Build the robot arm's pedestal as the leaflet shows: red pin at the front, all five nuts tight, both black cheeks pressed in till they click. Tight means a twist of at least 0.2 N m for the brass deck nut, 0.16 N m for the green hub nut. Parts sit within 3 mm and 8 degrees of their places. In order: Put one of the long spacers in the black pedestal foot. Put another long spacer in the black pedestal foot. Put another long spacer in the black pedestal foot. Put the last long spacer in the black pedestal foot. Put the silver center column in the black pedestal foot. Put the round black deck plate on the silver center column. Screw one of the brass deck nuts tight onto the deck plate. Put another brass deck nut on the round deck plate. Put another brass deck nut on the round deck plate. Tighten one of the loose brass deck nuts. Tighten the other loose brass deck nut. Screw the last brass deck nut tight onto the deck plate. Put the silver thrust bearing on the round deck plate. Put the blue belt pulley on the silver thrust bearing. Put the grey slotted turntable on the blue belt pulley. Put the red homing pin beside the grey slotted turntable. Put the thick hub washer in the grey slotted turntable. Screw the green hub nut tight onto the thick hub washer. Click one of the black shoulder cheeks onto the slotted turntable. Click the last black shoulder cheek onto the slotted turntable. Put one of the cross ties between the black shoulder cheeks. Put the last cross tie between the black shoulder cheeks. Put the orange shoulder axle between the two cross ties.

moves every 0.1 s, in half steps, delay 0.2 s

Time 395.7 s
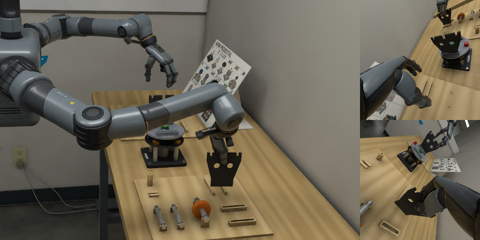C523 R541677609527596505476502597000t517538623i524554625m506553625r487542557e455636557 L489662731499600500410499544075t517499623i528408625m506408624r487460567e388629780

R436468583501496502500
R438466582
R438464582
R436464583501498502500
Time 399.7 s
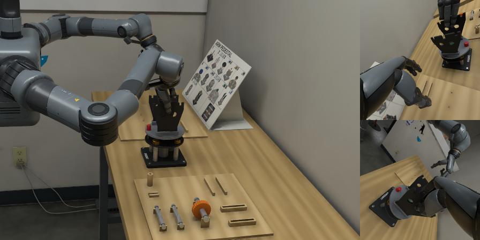C523 R500664665525596514467495594000t517538623i524554625m506553625r486543556e457635560 L489662731499600500410499544075t517499623i528408625m506408624r487460567e388629780

R499516498
R499516498
R499520498
R500524500
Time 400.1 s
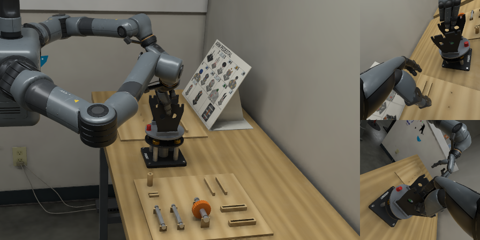C523 R500665665526595515467494594000t517537623i524554624m506553625r486543556e457636559 L489662731499600500410499544075t517499623i528408625m506408624r487460567e388629780

R500526500
R500528500t505531485i499484493
hold
hold
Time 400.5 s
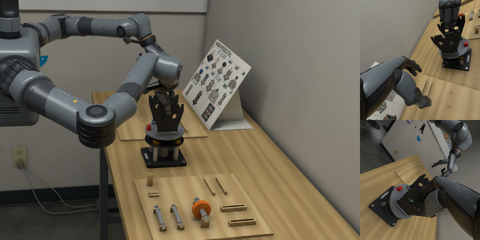C523 R499666665527595515468494594000t517537623i524554624m506552624r486543556e456636559 L489661731499600500410500544075t517499623i528408625m506408624r487460567e388629780

R501522504
R501514504
R500508503 L503502503
R500502503
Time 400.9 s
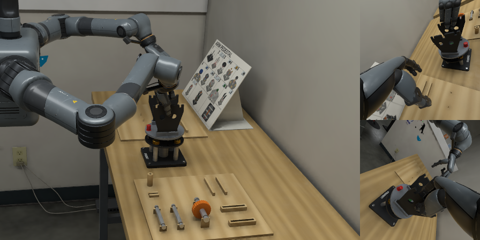C523 R500666665527595515468494594000t517538623i524554624m506552624r486543556e457636559 L489662731499600500410499544075t517499623i528408625m506408624r487460567e388629780

R498500501 L501500502
R500498500
R499496498
hold
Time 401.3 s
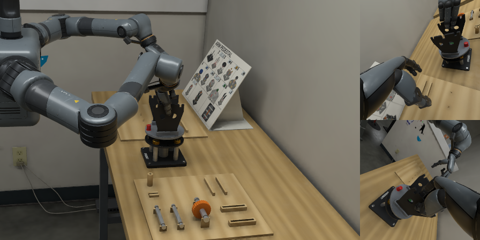C523 R500665665526596514467495594000t517538623i524554625m506553625r486543556e457636560 L489662731499600500410499544075t517499623i528408625m506408624r487460567e388629780

hold
R500498500
hold
Re498514501
Re499538511
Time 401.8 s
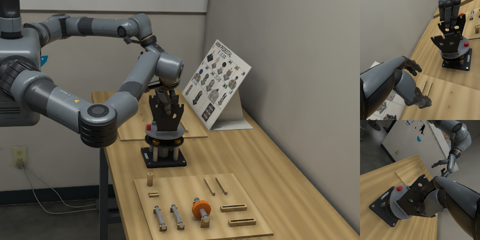C523 R500665665526596514467495594000t517538623i524555625m506553625r486543556e457636560 L489662732499600500410499544075t517499623i528408625m506408624r487460567e388629780

Re497550515
Re497538513
hold
hold
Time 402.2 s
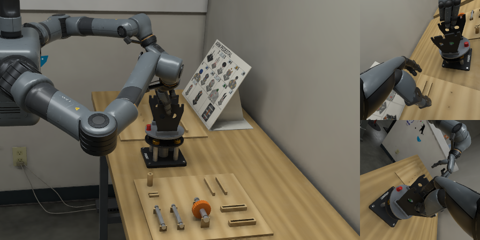C523 R500665665526596514467495594000t517538623i524555625m506553625r486543556e456644562 L489662732499600500410499544075t517499623i528408625m506408624r487460567e388629780

hold
Rt501516494i499491497m500491496
R499496498t500501500i500499500m500499500
Rt500499500i500501500m500501500
R499494498t500499499i500501499m500501499
R497478500t500499499i500502499m500502499
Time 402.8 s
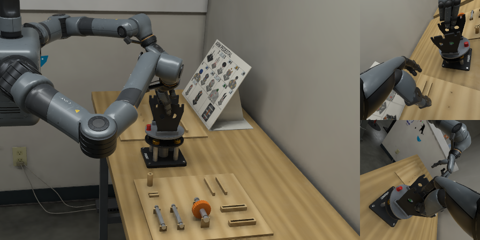C523 R500665665526596514467495594002t517536623i524556625m506554626r486543556e456644562 L489662731499600500410499544075t517499623i528408625m506408624r487460567e388629780

R497458500t500498499i500503499m500502499
R500434500t500491500i501509500m500511499r500499504
R502422496501502502500t500489501i501512500m500514500r500499505 L500500500
R506444488501508502500t500492501r500499505
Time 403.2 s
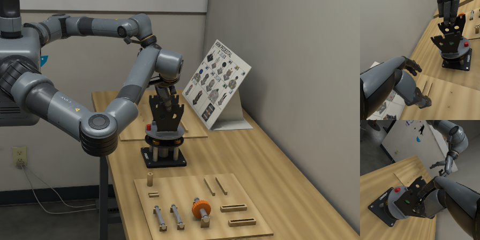C523 R499659665526596514467495594007t517534622i525558624m506556624r486543556e458641563 L489662731499600500410499544075t517499623i528408625m506408624r487460567e388629780

R512478477501512502500r500499505
R518506465503520503500i500501500r500499505
R522522454504526505500r500499504
R526534443505532506500r500499503
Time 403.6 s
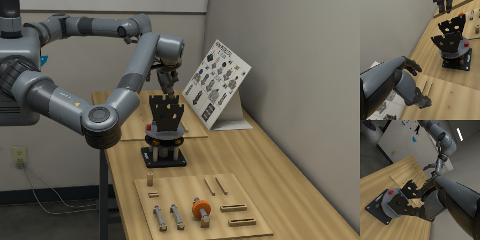C523 R501649662526596514474493596028t517525623i526569624m506569625r487541563e457638560 L489662732499600500410499544075t517499623i528408625m506408624r487460567e388629780

R529538438505536506500
R530538435505538506500
R528540433503538507500
R525540433503536507500
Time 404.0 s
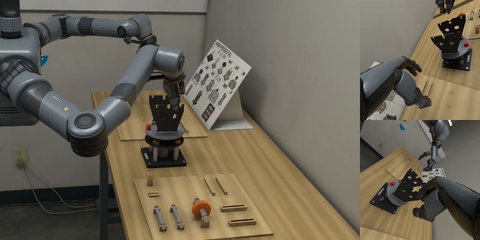C523 R507656649525596511499489599028t517525623i526569624m506570625r487540567e447640550 L489662731499600500410499544075t517499623i528408625m506408624r487460567e388629780

R523540433505536506500e448488455
R519540431504538505500
R517538429504538505500
R513538430505538506500
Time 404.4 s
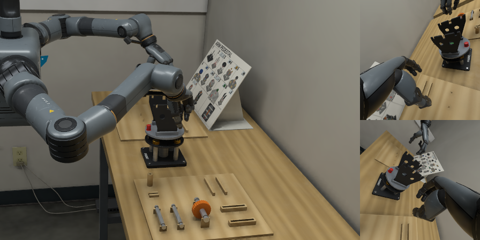C523 R512665634523597508527486595028t517525623i526569624m506570625r487540567e436638541 L489662731499600500410499544075t517499623i528408625m506408624r487460567e388629780

R512540429505538506500
R509540428505538506500
R506540428503538507500
R502540426502538506500
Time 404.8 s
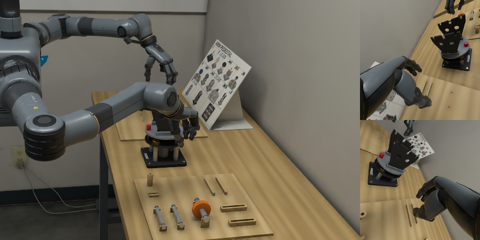C523 R514673619520598506554484583028t517525623i526569624m506570625r487540567e425633534 L489662731499600500410499544075t517499623i528408625m506408624r487460567e388629780

R499540426504538505500
R495540424505538506500
R494538423505536506500
R494538423502536506500
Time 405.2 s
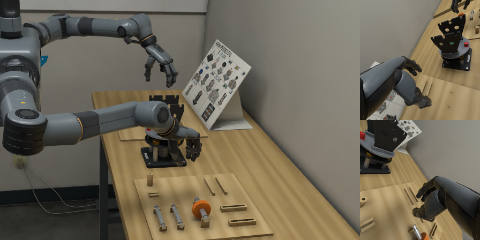C523 R514682603517598504575484564028t517525623i526569624m506570625r487540567e415629530 L489662731499600500410499544075t517499623i528408625m506408624r487460567e388629780

R492540424502538506500
R490536431502536506500
R489532439504530505500
R492534452503522503500
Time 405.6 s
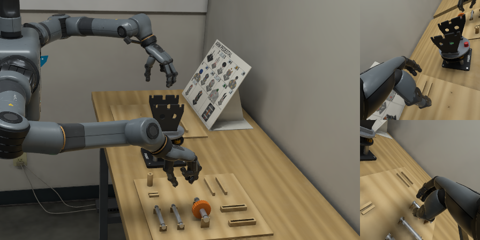C523 R512690587514599503591486540028t517525623i526569624m506570625r487540567e406635529 L489662731499600500410499544075t517499623i528408625m506408624r487460567e388629780

R495536465501516504500
R498536481500510503500
R499530493
R499518498500502500500
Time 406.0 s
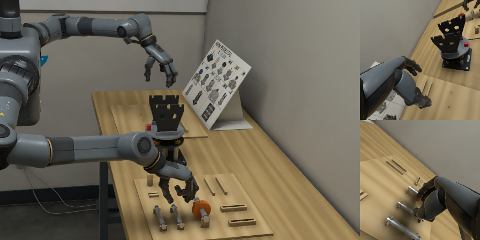C523 R510697577512599503596488525028t517525623i526569624m506570625r487540567e401640529 L489662731499600500410499544075t517499623i528408625m506408624r487460567e388629780

R500506500
hold
hold
hold
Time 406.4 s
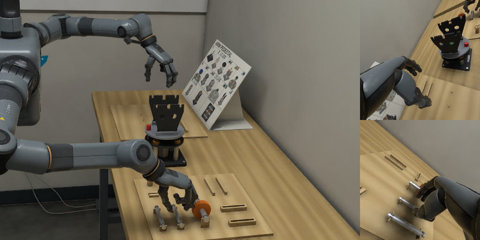C523 R510701577512599503596488524028t517525623i526569624m506570625r487540567e401642529 L489662731499600500410499544075t517499623i528408625m506408624r487460567e388629780

R500506500t500504500i500496500m500495500
R500512500
R498522501499500498500m500495500
R498530501t500503500i500496500m500495500
R500526503500500497500t500503500m500495500
